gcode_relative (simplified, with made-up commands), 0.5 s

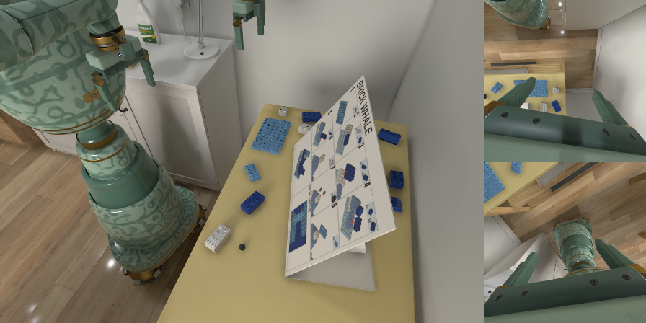R 283 35 272, 0 0 -100, 0 -100 0, 110. L 344 468 244, 0 0 -100, 0 100 0, 110. Base. Camera 862 -275 646, -43 52 -74, 82 57 -7

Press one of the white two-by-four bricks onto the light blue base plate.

T1 G91 G1 X0.4 Y0.2 Z-0.4
T2 G91 G1 X11.4 Y-39.4 Z-6.4
